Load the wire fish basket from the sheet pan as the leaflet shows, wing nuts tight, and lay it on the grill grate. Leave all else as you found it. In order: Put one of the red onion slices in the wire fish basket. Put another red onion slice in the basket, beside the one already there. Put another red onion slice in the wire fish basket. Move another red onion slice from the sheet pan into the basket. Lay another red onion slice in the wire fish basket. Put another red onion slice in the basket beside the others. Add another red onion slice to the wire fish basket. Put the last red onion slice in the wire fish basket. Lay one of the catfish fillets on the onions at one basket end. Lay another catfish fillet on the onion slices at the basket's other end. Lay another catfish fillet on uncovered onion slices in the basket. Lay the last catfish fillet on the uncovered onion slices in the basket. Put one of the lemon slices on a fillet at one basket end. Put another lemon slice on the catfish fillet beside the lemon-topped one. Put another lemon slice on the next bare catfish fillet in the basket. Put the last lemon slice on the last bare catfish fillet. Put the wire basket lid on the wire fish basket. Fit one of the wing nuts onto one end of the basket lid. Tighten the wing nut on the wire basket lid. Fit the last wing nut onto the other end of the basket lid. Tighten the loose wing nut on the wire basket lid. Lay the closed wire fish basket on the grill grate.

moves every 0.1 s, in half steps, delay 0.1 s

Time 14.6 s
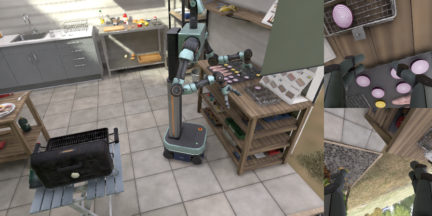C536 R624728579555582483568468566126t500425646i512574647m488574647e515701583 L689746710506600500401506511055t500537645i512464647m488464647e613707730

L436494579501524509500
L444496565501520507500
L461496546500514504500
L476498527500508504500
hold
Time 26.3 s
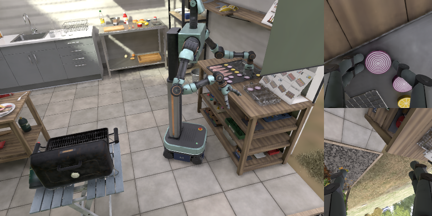C536 R624728579555582483568468566126t500425646i512574647m488574647e515701583 L708763738500600500401500516059t500539646i512463646m488463646e629695745

L497502501i500499501
Lt500496500i500504501m500504501
Lt500495500
Lt500495500i500505500m500505500
Lt500495500i500505500m500505500
Lt500495500i500505500m500505500
Lt500499500i500505500m500505500
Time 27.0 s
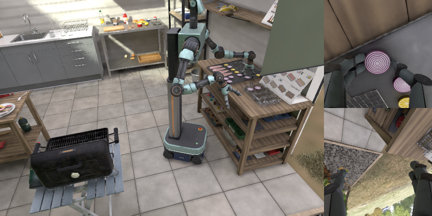C536 R624728579555582483568468566126t500425646i512574647m488574647e515701583 L708763738500600500401501516050t500534646i512466647m488466647e629695745

Lt500498499i500502499m500502499
Lt500494498i500505499m500505499
Lt500489497i500507498m500507498
Lt500488498i500508499m500508499
L496500500t500489498i500509499m500509499
L496492500
L496480500
L497462501t500490498
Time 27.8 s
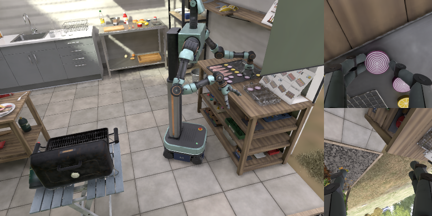C536 R624728579555582483568468566126t500425646i512574647m488574647e515701583 L708763737500600500401500516046t500531645i512468646m488468646e629695745

L498448499
L501438487501496498500
L504434469500492496500
L506450440501482494500
L510470415499474491500
